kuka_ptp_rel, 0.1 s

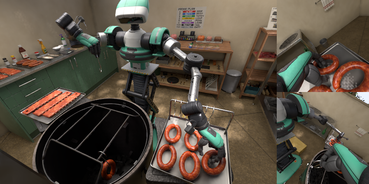R joints 97 29 -66 82 126 -95 -33, 400 -23 1309, -20 -2 -98, -20 98 2, 0, tips 12 42 124, 17 49 125, 6 45 63, -10 43 56, -22 41 51. L joints 66 61 -70 55 44 -71 93, 530 641 997, 14 0 -99, -2 -100 0, 33, tips 15 -23 124, 24 -71 125, 6 -71 125, -10 -40 66, -22 -39 59. Torso joints 377. Base. Camera 947 582 1566, -70 -44 -56, -50 86 -6

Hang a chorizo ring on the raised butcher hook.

L: PTP_REL {A1 -0.75, A2 1.70, A3 0.20, A4 1.65, A5 1.07, A6 2.30, A7 -3.71}
L: GRIP(33.3)
